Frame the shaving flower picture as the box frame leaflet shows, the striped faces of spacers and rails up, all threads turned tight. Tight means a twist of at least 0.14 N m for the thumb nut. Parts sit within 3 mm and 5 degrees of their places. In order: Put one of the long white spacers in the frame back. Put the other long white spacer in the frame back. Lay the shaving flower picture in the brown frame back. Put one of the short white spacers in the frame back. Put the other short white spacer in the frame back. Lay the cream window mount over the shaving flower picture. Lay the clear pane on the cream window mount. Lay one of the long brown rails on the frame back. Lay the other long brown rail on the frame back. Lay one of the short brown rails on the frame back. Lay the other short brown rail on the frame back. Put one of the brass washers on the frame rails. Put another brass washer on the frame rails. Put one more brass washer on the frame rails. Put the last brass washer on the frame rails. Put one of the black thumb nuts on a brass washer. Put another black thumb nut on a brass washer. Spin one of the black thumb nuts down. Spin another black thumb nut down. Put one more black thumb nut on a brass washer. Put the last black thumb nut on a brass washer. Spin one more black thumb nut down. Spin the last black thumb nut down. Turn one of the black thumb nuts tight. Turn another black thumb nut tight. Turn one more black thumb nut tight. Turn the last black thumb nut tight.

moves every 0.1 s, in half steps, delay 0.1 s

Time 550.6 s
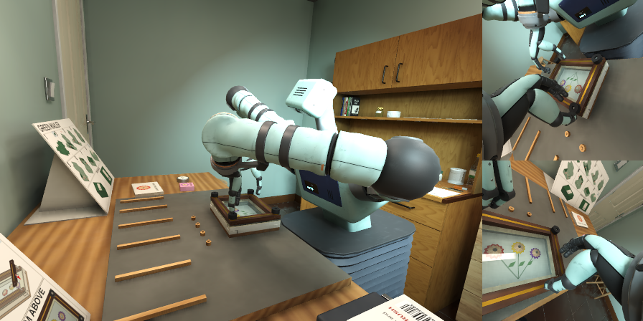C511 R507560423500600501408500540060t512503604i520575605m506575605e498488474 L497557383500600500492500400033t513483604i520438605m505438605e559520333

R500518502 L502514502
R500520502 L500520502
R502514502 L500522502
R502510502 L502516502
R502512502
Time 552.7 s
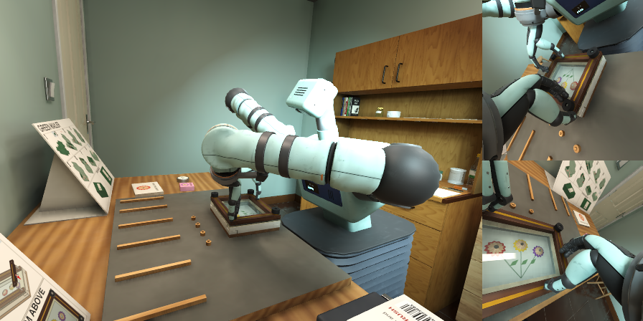C511 R506564422500600500408499540060t512503605i520575605m505576605e496491472 L497562383500600500492500400027t513480604i520442605m505441605e559522332

Li500504500m500504500
Lt500497500i500504500m500504500
Li500504500m500504500
Lt500497500i500504500m500504500
Lt500497500i500501500m500504500
Rt502498499 Lt500499500i500499500m500499500
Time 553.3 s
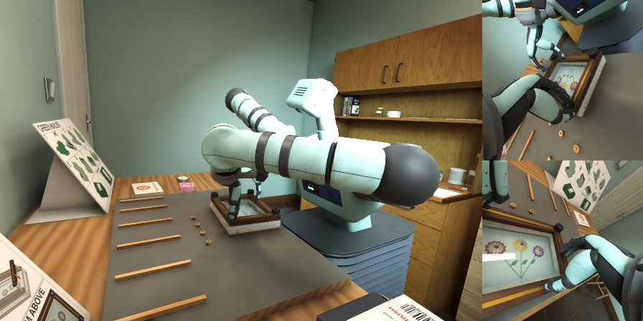C511 R506563422499600500408499540060t512503605i520575605m505576605e497491472 L497562383500600500492500400018t513477604i520447606m505447605e559522332

L500498500500510502500t500495499i500503499m500502499
L500498500500550502500t501489497i499507498m500505498
L500498502498588500500t501484495i499510497m499508497
R501514504 L498498502498604498500m499508497
Rt503498501 L500498502500606500500i498510497m500509497
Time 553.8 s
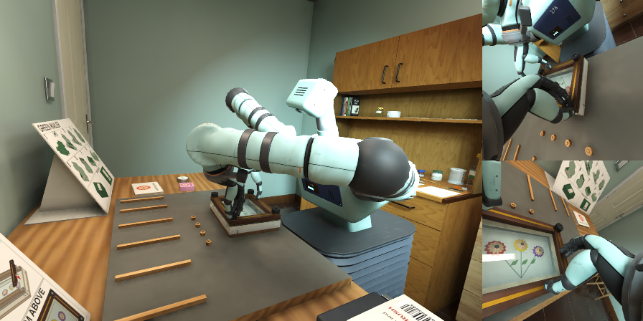C511 R506564422499600501408499539061t512503604i520575605m505576605e497490472 L497562383500600500448500414015t514474604i520447605m505447605e552521338

L501498504500606500500i498510497
Rt502499501 L500498502498606500500m500508497
L500498502498606500500t499485495
L500498500498606500500
Rm499500501 L500498500500608500500
